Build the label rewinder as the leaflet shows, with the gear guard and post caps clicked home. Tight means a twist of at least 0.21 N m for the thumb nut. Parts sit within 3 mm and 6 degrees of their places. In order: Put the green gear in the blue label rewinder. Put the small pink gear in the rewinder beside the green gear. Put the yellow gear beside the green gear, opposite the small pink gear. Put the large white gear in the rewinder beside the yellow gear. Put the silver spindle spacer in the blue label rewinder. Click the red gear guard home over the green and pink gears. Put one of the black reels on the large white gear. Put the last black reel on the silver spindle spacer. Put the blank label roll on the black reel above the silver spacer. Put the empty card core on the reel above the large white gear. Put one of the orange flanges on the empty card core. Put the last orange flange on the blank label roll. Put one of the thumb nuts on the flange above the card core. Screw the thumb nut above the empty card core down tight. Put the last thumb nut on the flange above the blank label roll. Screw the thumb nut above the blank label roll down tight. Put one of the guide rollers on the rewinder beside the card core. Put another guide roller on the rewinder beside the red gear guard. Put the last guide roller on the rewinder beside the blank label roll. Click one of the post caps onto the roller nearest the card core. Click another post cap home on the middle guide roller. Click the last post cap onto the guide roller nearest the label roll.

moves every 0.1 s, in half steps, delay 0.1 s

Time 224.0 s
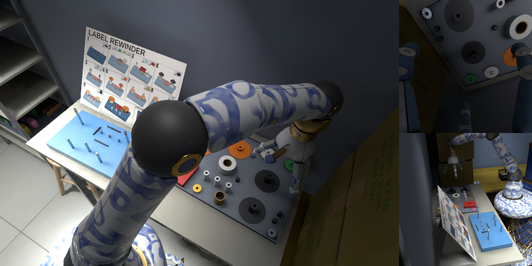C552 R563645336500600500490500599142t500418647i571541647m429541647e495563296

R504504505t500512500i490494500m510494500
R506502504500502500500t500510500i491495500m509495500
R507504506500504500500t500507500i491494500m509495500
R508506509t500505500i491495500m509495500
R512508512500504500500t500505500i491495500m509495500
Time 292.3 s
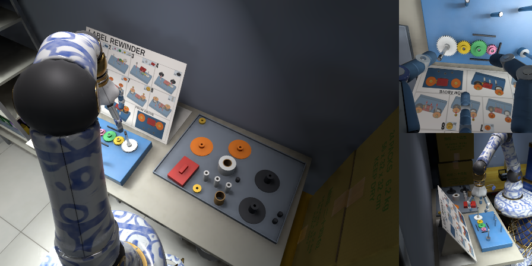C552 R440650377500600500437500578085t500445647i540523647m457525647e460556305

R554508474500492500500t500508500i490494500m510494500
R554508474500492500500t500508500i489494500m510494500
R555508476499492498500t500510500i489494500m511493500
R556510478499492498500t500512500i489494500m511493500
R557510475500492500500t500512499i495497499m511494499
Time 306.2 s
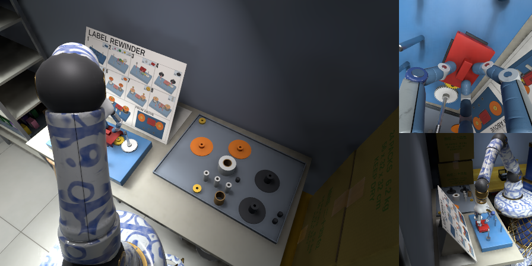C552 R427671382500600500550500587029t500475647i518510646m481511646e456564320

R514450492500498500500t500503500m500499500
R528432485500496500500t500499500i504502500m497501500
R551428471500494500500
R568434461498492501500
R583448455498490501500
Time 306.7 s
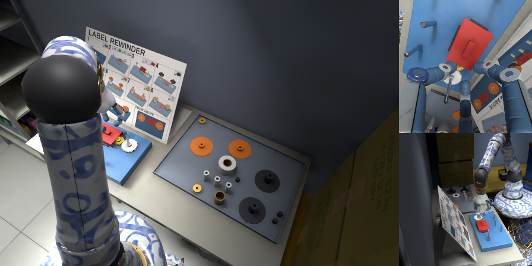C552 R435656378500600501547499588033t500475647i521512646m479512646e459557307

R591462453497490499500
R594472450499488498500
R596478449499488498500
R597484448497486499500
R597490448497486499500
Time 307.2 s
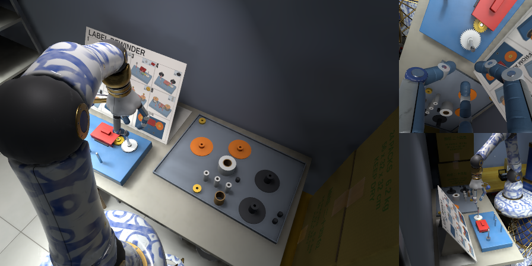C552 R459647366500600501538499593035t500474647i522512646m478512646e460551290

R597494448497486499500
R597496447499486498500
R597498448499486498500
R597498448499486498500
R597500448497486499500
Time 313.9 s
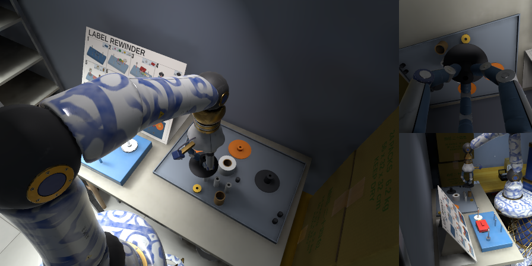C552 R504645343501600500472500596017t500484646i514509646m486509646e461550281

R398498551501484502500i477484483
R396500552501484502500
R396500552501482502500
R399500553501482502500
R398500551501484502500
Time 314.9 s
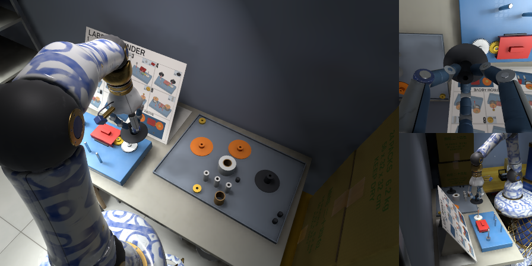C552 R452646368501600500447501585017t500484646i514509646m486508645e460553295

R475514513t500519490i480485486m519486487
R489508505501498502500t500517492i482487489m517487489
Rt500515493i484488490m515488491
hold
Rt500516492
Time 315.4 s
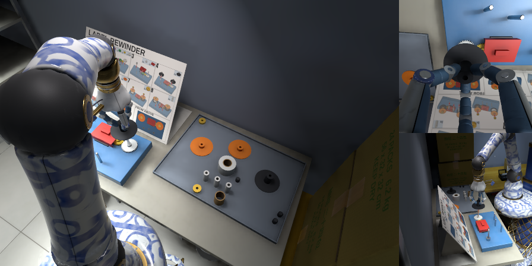C552 R447648371500600500445500583017t500483647i515509646m486508646e460553297

hold
R501502502
R501506502
R501508502
R500508500
R500508500
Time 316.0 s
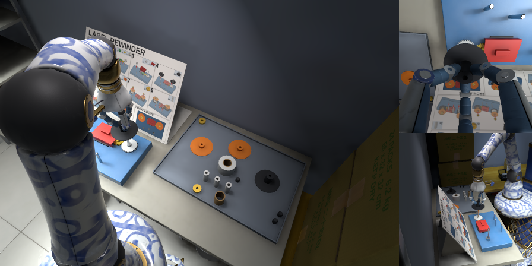C552 R447649371500600500445500583017t500483647i515509646m486508646e460554298

R500508500
R500508500
R500508500
R500508500
R500508500i485487490m515488490
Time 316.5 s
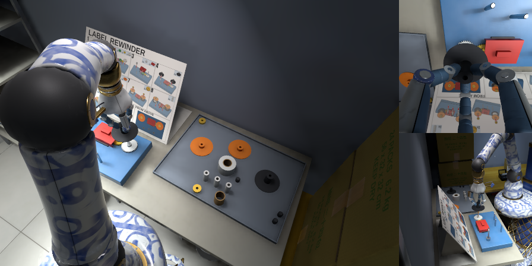C552 R447651371500600500445500583017t500483647i515509646m486508646e461554299

hold
hold
hold
R500506500
R500514500
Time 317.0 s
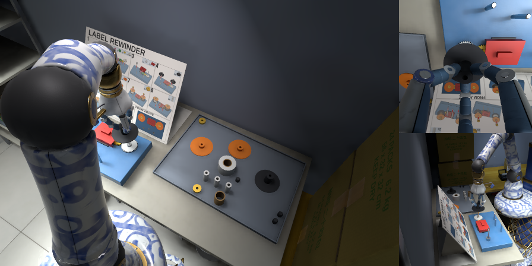C552 R447653371500600500445500583017t500483647i515508646m486508646e461554300

R500524500
R500532500
R500540500e513508520
R500544500
R500542500
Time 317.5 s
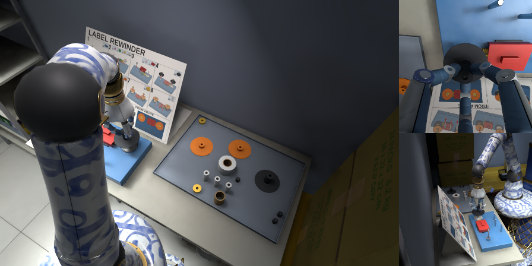C552 R447662371500600500445500583017t500483647i515508646m486508646e463556304

R500536500t500518491i483487489m515487490
R500526500t500517491i485488490m514487490
R500518500
R500510500
hold
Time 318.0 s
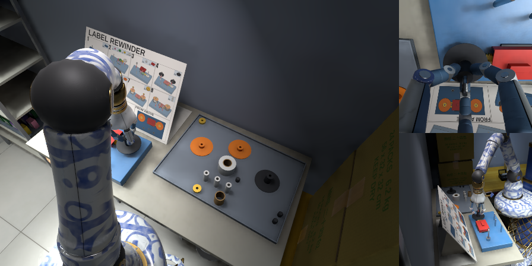C552 R447668371500600500445500583017t500483647i515508646m486507646e464557308

Rt500519491i482487489m517486489
Rt500521489i480485487m519485487
R500500500t500523487i478484484m521484484
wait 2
Rm521484485
Rt500519490i481486487m518486488
Rt500508497i492494496m508494496
Rt500499500i500500501m499500500
Rt500499500i501501500
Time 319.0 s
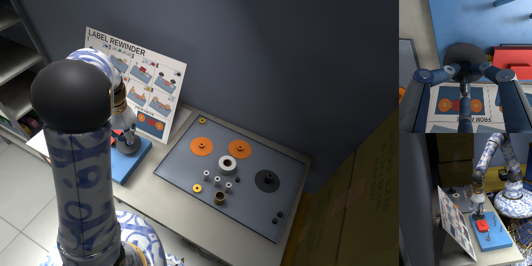C552 R447668372500600500445500583018t500482647i515508646m486508646e464557308

Rt500499500i501501500m499501500
Rt500498499i502501499m499501499
Rt500497499i503501499m497502499
Rt500496499i503501499
Ri502501500m498501500
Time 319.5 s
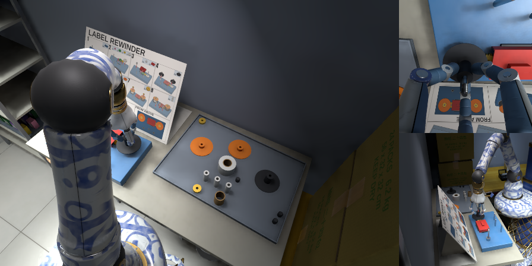C552 R447668372500600500445500583025t500479646i518510645m483510645e464557308

Rt500499500i501501501m498501501
R500498500i501501501
R500490500m498501501
R502478499
R502456499
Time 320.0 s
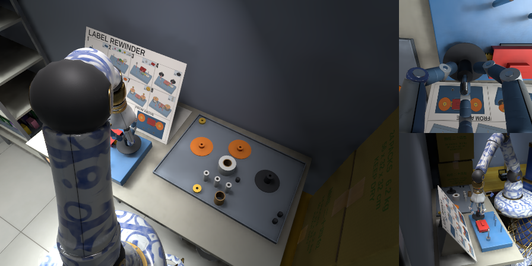C552 R447666371500600500445500583030t500477646i520511646m480511646e463557307

R502434499t500498501i502502501m498502501
R514430496
R535438491i502501500
R565452484t500499500
R589466478
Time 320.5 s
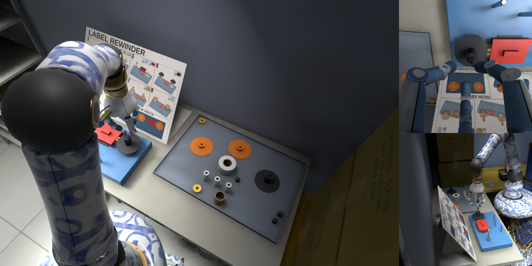C552 R454650370500600500445500583034t500475647i521512647m479513647e462553296

R603478476500502500500
R608488477
R608494477
R608498477
R607500475
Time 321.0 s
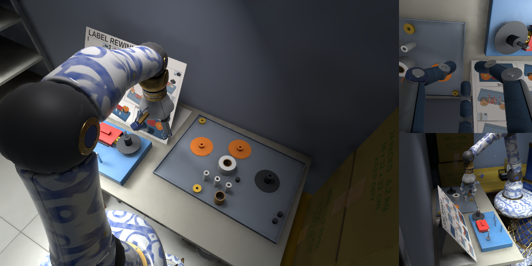C552 R482647364499600501445499584034t500475647i522512646m479513647e465552291

R609500474
R609500474
R607500475
R605502476
R607504475499502498500
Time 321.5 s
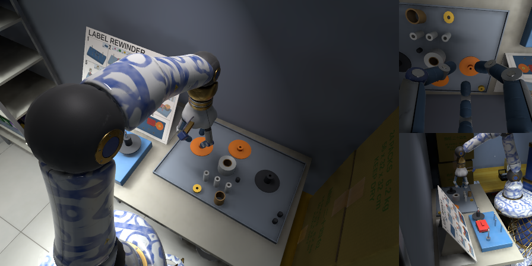C552 R511647357499600500445499584034t500475647i522512646m479513647e473554292

R607506475
R607508475
R605512476
R605518476
R603526476e564528511
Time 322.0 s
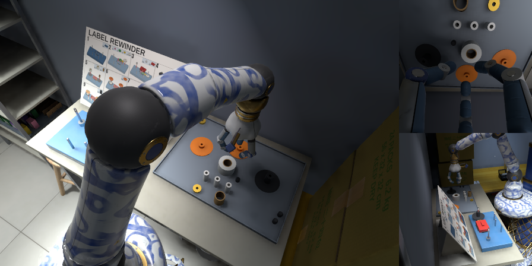C552 R539650351499600500446499584034t500475647i522512646m479513647e486559297

R601534477e566534510
R596546480e565538513
R584558483e561542515
R563566485e551538512
R540566491e537532510
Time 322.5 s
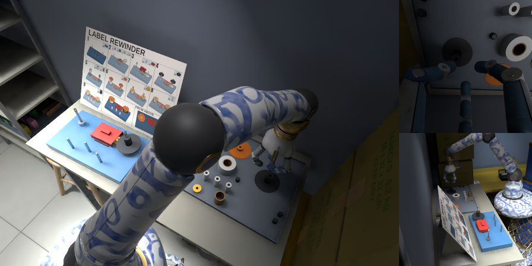C552 R562663346499600500446499584034t500475647i522512646m479513647e503569300

R519552498
R506536499
R500518500
R498506501499500498500
hold
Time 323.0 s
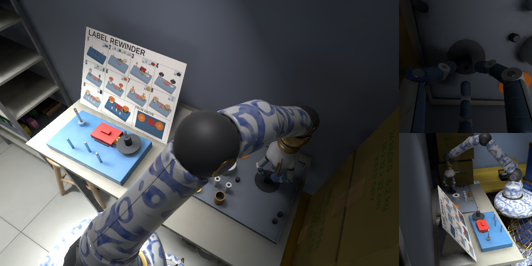C552 R565672345500600500446500584034t500475647i522512646m479513647e507573302

hold
hold
R498502501
R498504501
R498506501
R498508501
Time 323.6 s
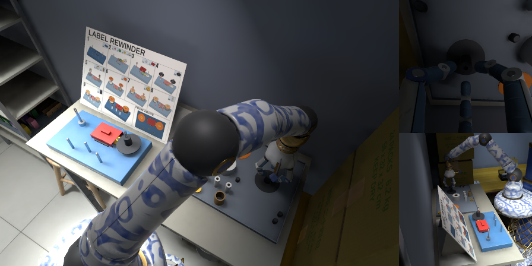C552 R564672346500600500446500584034t500475647i522512646m479513647e507573302

R500510500
R500510500
R500510500
R500510500
R500510500
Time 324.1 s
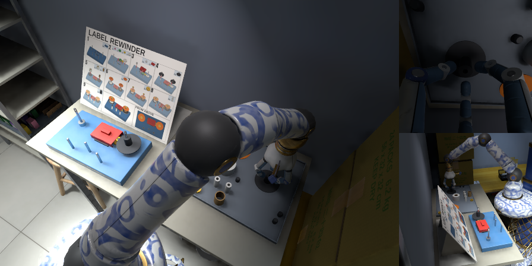C552 R564675346500600500446500584034t500475647i522512646m479513647e507574302

R499510498
R499510498
R500510500t500502500i499500500m502499500
R501510502t500505500i496498500m505497500
R500510500t500505500
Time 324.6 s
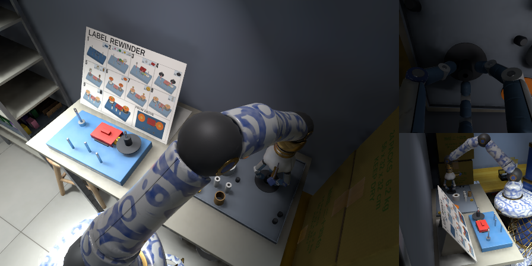C552 R564678346500600500446500584031t500477647i521512646m480512647e508575303

R500506500t500505500i496498500m505497500
Rt500505500i496498500m505497500
Rt500505500i496498500m505497500
Rt500500499i496498500m501499499
Rt500504498i497498498m505497497
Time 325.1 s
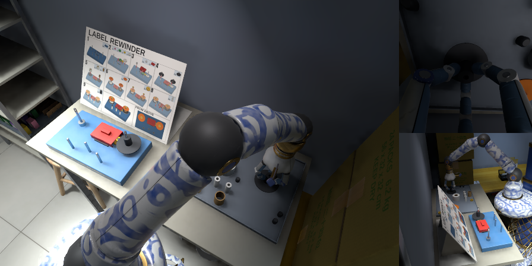C552 R564679346500600500446500584021t500482647i516510647m485509648e509575303

Rt500512494i487492492m515491491
Rt500517492i482489489m521488488
hold
Rm519490489
Rm518490489
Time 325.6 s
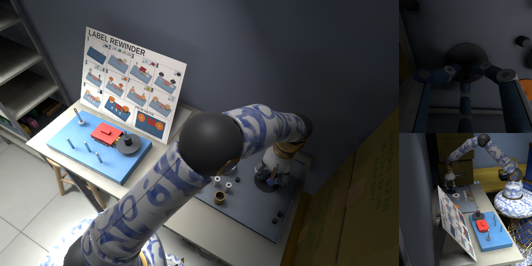C552 R564679346500600500446500584017t500484646i516509646m487508646e509575303

hold
R500490500
R498476501
R490450502
R478428505
R457418512
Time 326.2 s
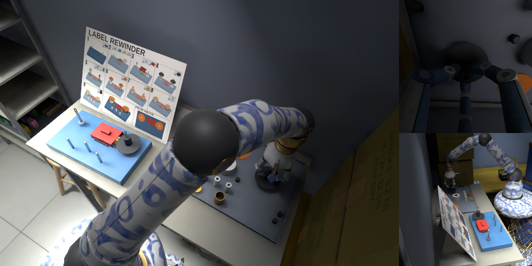C552 R562669346500600500446500584017t500484646i516509646m487508646e504571301

R436418519t500517491i479488487m520489487
R420430526t500519490i477487485m523487485
R410442529t500520489i475486483m525486483
R404456529
R400464531
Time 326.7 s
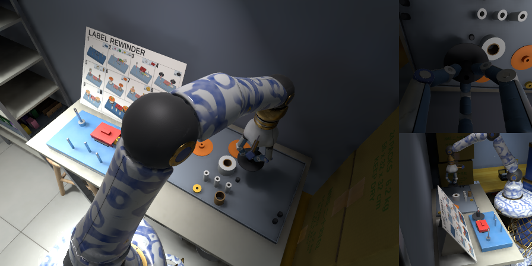C552 R541652352501600500446500584017t500484646i515509646m487508646e488560298

R398472532501500502500
R396476532
R394482533
R393486534
R394488533
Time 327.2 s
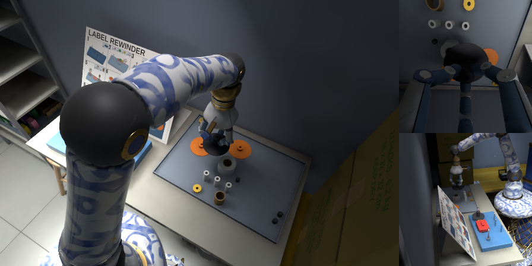C552 R514646361501600500446500584017t500484646i515509646m487508646e475555295

R394490533
R394494533
R393498534
R394498531
R394498531
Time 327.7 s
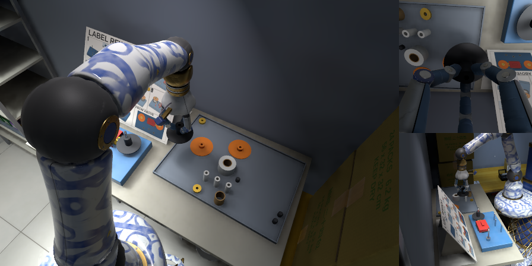C552 R486645369501600500446500584017t500484646i515509646m487507646e467553295

R394498533
R394500533t500519490i476486484m524488484
R394500533501498502500
R394500533t500517491i478487486m522490486
R394500533t500519490i476486484m524488484
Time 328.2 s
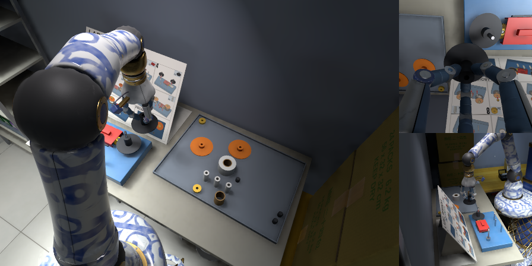C552 R458645378501600500446500584017t500484646i516509646m487508646e463555301

R394500533t500517492i478487486m522489487
R394500531t500519490i475486483m524488484
R394500533t500520489i474485482m525487483
R394500531e480524550
R394500533
